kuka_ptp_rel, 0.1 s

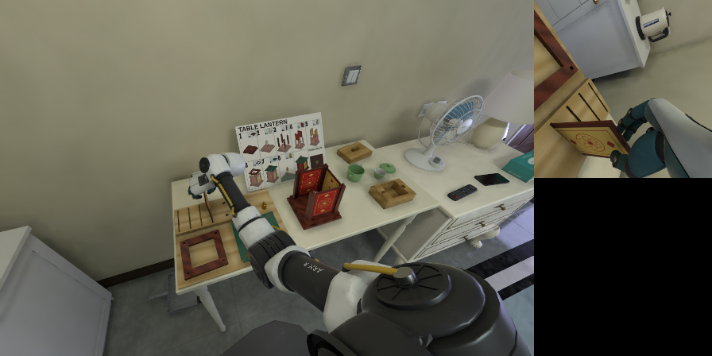R joints 38 2 68 32 -72 -86, 656 -172 145, 48 -13 -87, 26 97 0, 20, tips 15 29 124, 24 64 125, 6 64 125, -10 40 66, -22 39 59. Torso joints 445. Base. Head -34 43. Camera 61 -50 752, 60 -41 -69, -57 -82 0

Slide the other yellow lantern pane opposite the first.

PTP_REL {A1 0.00, A2 -0.05, A3 0.10, A4 -0.08, A5 -0.07, A6 0.07}
GRIP(18.5)
SET_thumb({thumb_x 0.0, thumb_y 2.5, thumb_z 0.0})
SET_index({index_x 0.0, index_y -2.0, index_z 0.0})
SET_middle({middle_x -0.5, middle_y -2.8, middle_z 0.0})
